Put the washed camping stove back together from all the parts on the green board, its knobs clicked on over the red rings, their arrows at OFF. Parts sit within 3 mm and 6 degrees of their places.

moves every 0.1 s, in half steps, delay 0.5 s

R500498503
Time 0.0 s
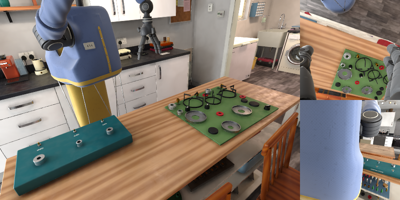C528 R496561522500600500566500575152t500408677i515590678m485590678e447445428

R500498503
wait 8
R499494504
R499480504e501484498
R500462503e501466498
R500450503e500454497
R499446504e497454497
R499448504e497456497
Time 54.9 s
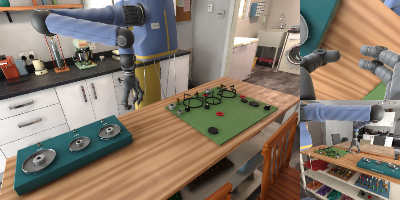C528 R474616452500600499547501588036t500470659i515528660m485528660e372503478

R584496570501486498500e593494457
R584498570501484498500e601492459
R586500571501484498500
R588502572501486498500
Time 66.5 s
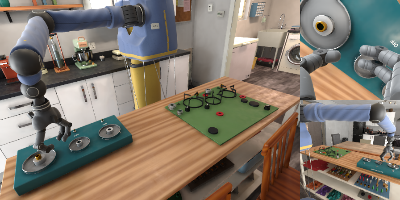C528 R398621389499600499530501595035t500470659i515528660m485528660e361505487

R590498566502508496500e511496492
R593498565504506497500
R590498566503506499500
R590498566503508499500
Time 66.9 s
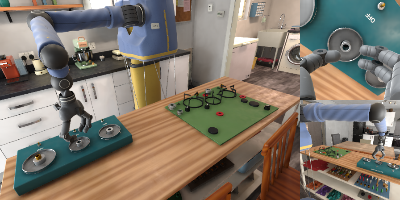C528 R415621401499600499533501594035t500470659i515528660m485528660e359505489

R590498566501508498500
R590496566501506498500
R590498566501506498500e537490469
R590498566503506499500e541486464
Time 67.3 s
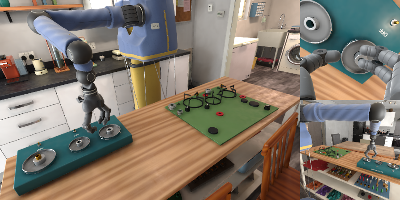C528 R434621414499600499538501592035t500470659i515528660m485528660e360504488

R591496565503506499500e545488461
R589496564501508498500e546494464
R589496566501508498500e551492462
R588498567500506500500e554496459
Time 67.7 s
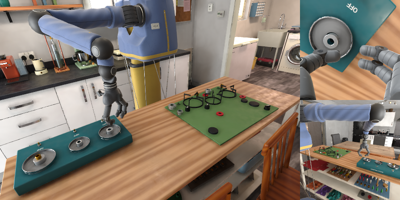C528 R453622428499600499543501590035t500470659i515528660m485528660e365503483

R591496565500506500500e565494455
R590498566503506499500e574494455
R590498566501506498500e575496458
R591494565501508498500e577496458
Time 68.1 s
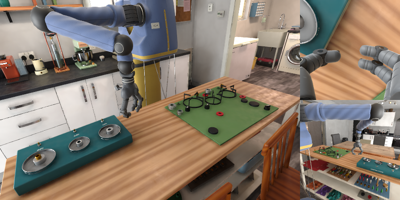C528 R473622442500600499548501588035t500470659i515528660m485528660e375500475

R589496566501508498500e585498460
R589498566501506498500e588498462
R590498566500506500500
R590496566500506500500
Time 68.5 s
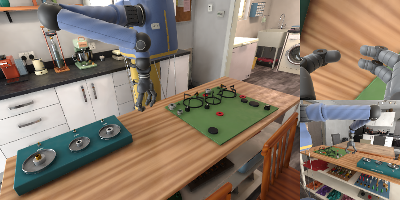C528 R492622455499600500552501585035t500470659i515528660m485528660e390499465

R590498566501506498500e604504471
R589496564501506498500e604502476
R589496566501508498500e609500480
R589496566501508498500
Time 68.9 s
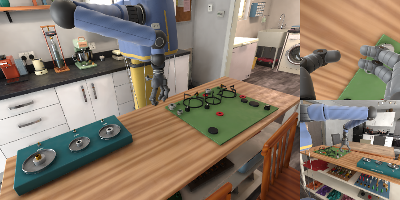C528 R511622469500600499557501582035t500470659i515528660m485528660e410497455

R589498566500506500500
R589498566500506500500
R590498566501506498500e615506500
R590498566501506498500
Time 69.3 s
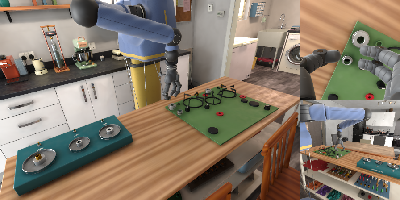C528 R530621483500600499561501579035t500470659i515528660m485528660e434497448

R590496566500506500500e615500509
R590498566500508500500e623476520
R591496565501508498500e618470526
R589498566501506498500e605490527
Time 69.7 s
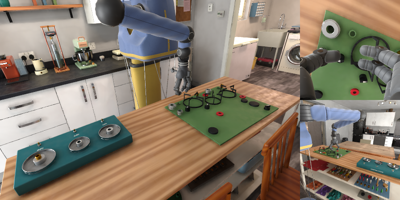C528 R551622498500600500565500576035t500470659i515528660m485528660e467498446

R589496566501506498500
R587500565500506500500
R589498564498508499500e598514537
R590498566499508497500e597508543
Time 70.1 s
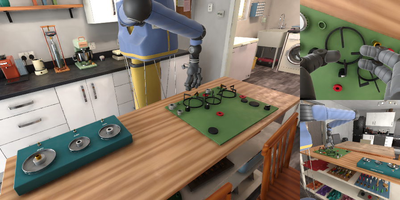C528 R571622512499600500569500572035t500470659i515528660m485528660e495494450

R590496566501506498500
R589498566500506500500
R589502566498506499500
R590502566499506497500e590488562
